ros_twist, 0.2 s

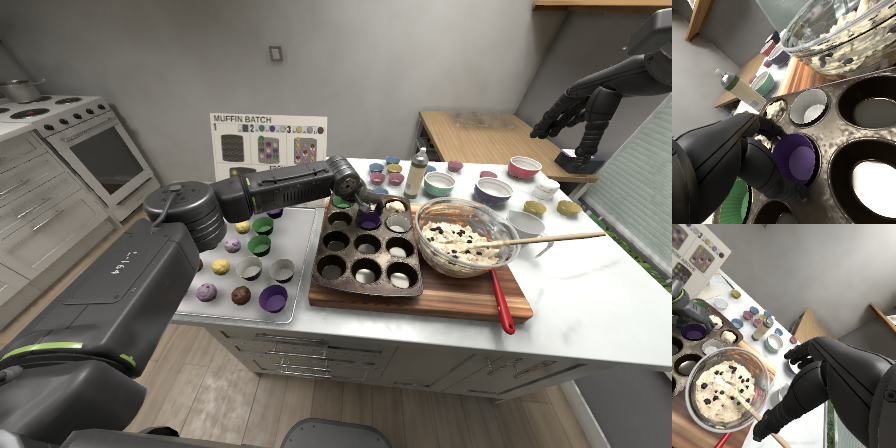R 477 -278 1292, 0 0 -100, 100 0 0, 81, tips 13 -10 103, 18 89 104, 3 90 105, -11 90 102, -24 88 86. L 617 -34 994, 1 0 -100, -71 71 0, 63, tips 12 -2 105, 20 -78 105, 5 -77 105, -8 -35 48, -18 -35 44. Base. Camera 136 7 1438, 71 8 -70, 11 -99 0

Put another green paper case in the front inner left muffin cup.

right_twist: {linear: {x: 0.000, y: 0.000, z: 0.000}, angular: {x: 0.00, y: 0.00, z: 0.00}}
right_gripper: {position: 0.081}
right_thumb: {thumb_x: 0.000, thumb_y: 0.000, thumb_z: 0.000}
right_index: {index_x: 0.000, index_y: 0.000, index_z: 0.000}
right_middle: {middle_x: 0.000, middle_y: 0.000, middle_z: 0.000}
right_ring: {ring_x: 0.000, ring_y: 0.000, ring_z: 0.000}
right_little: {little_x: 0.000, little_y: 0.000, little_z: 0.000}
left_twist: {linear: {x: 0.000, y: 0.005, z: 0.039}, angular: {x: 0.00, y: 0.00, z: 0.00}}
left_gripper: {position: 0.078}
left_thumb: {thumb_x: 0.000, thumb_y: 0.038, thumb_z: -0.002}
left_index: {index_x: 0.000, index_y: -0.032, index_z: 0.000}
left_middle: {middle_x: 0.000, middle_y: -0.039, middle_z: 0.000}
left_ring: {ring_x: 0.000, ring_y: 0.003, ring_z: 0.015}
left_little: {little_x: -0.001, little_y: 0.005, little_z: 0.013}
cmd_vel: {linear: {x: 0.000, y: 0.000}, angular: {z: 0.00}}
